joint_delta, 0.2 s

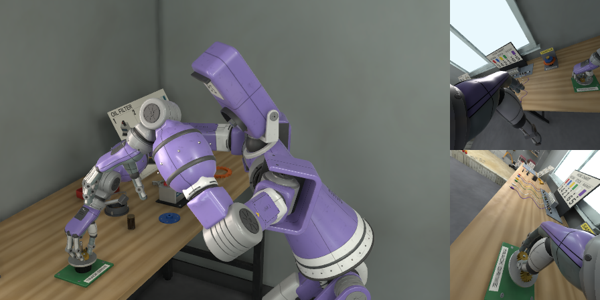R joints 121 20 -101 82 78 -44 22, 605 46 70, 0 0 -100, 70 72 0, 17, tips 15 30 124, 24 62 125, 6 62 125, -10 42 56. L joints 135 67 -55 108 86 -105 38, 463 308 380, 0 0 -100, -100 0 0, 96, tips 15 12 123, 21 -106 124, 4 -106 125, -13 -107 122. Torso joints 361. Base. Camera 297 1460 933, -6 -93 -36, -100 6 1

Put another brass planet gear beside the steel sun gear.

R490498498497489507503485t501516495i498491497m500492497r500500500 B500500500
